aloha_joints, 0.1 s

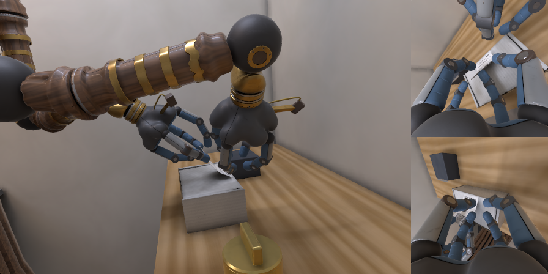R joints -14 23 27 78 27 -104 131, 700 -115 153, 0 60 -80, -71 -56 -43, 29, tips 0 -24 179, 25 0 179, 1 25 179, -25 0 179. L joints -22 -3 -18 104 -38 -66 135, 620 -26 162, 77 7 -64, 4 -100 -6, 90, tips 0 52 178, 25 0 178, 0 -58 179, -5 4 173. Torso joints 617. Base. Camera 575 -656 319, 10 98 -19, 99 -12 -11
[-0.389, -0.059, -0.321, 1.819, -0.666, -1.149, 2.363, 0.46, 0.000, 0.052, 0.178, 0.025, 0.000, 0.178, 0.000, -0.058, 0.179, -0.005, 0.004, 0.173, -0.252, 0.409, 0.467, 1.356, 0.471, -1.813, 2.280, 0.15, 0.000, -0.024, 0.179, 0.025, 0.000, 0.179, 0.001, 0.025, 0.179, -0.025, 0.000, 0.179, 0.617, 0.000, 0.000, 0.000]

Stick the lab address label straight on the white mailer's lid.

[-0.392, -0.087, -0.325, 1.820, -0.673, -1.128, 2.392, 0.46, 0.000, 0.052, 0.178, 0.025, 0.000, 0.178, 0.000, -0.057, 0.179, 0.001, 0.006, 0.171, -0.252, 0.410, 0.467, 1.354, 0.470, -1.813, 2.280, 0.15, 0.000, -0.024, 0.179, 0.026, 0.001, 0.179, 0.000, 0.025, 0.179, -0.025, -0.001, 0.179, 0.617, 0.000, 0.000, 0.000]
